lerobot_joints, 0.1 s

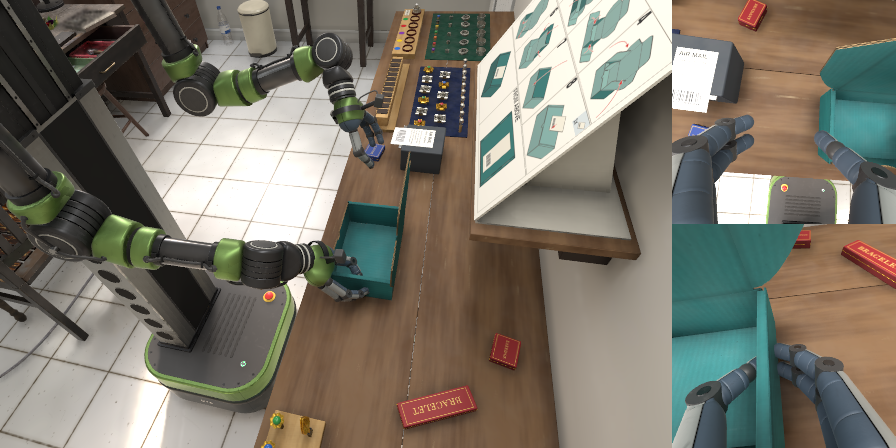R joints -6 -3 84 52 -45 55, 582 -117 834, 71 -2 -70, -3 -100 0, 4, tips 0 -24 144, 12 -3 145, -12 -3 145. L joints 7 2 107 43 -90 81, 556 200 958, 43 0 -90, 0 -100 0, 66, tips 0 42 145, 12 -41 146, -12 -40 146. Torso joints 715. Base. Camera 704 -549 1581, -22 62 -76, 97 23 -9
{"right_j1.pos": -6.3, "right_j2.pos": -3.4, "right_j3.pos": 84.4, "right_j4.pos": 51.9, "right_j5.pos": -45.2, "right_j6.pos": 54.9, "right_grip.pos": 3, "right_thumb_x.pos": 0.0, "right_thumb_y.pos": -23.8, "right_thumb_z.pos": 144.2, "right_index_x.pos": 11.5, "right_index_y.pos": -3.3, "right_index_z.pos": 144.9, "right_middle_x.pos": -11.5, "right_middle_y.pos": -2.6, "right_middle_z.pos": 145.2, "left_j1.pos": 7.4, "left_j2.pos": 2.2, "left_j3.pos": 106.5, "left_j4.pos": 42.8, "left_j5.pos": -89.5, "left_j6.pos": 80.6, "left_grip.pos": 52, "left_thumb_x.pos": 0.0, "left_thumb_y.pos": 42.3, "left_thumb_z.pos": 145.3, "left_index_x.pos": 11.5, "left_index_y.pos": -40.6, "left_index_z.pos": 146.4, "left_middle_x.pos": -11.5, "left_middle_y.pos": -40.4, "left_middle_z.pos": 146.5, "t1.pos": 715.1, "forward.pos": 0.0, "left.pos": 0.0, "turn_left.pos": 0.0}

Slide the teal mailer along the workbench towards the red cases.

{"right_j1.pos": -6.3, "right_j2.pos": -3.1, "right_j3.pos": 83.9, "right_j4.pos": 52.0, "right_j5.pos": -45.2, "right_j6.pos": 54.9, "right_grip.pos": 0, "right_thumb_x.pos": 0.0, "right_thumb_y.pos": -2.8, "right_thumb_z.pos": 136.2, "right_index_x.pos": 11.5, "right_index_y.pos": -19.3, "right_index_z.pos": 134.9, "right_middle_x.pos": -11.5, "right_middle_y.pos": -18.6, "right_middle_z.pos": 136.2, "left_j1.pos": 7.3, "left_j2.pos": 2.6, "left_j3.pos": 106.0, "left_j4.pos": 42.7, "left_j5.pos": -89.7, "left_j6.pos": 80.8, "left_grip.pos": 53, "left_thumb_x.pos": 0.0, "left_thumb_y.pos": 42.7, "left_thumb_z.pos": 145.3, "left_index_x.pos": 11.5, "left_index_y.pos": -40.6, "left_index_z.pos": 146.4, "left_middle_x.pos": -11.5, "left_middle_y.pos": -40.7, "left_middle_z.pos": 146.5, "t1.pos": 715.1, "forward.pos": 35.2, "left.pos": 0.0, "turn_left.pos": 0.0}
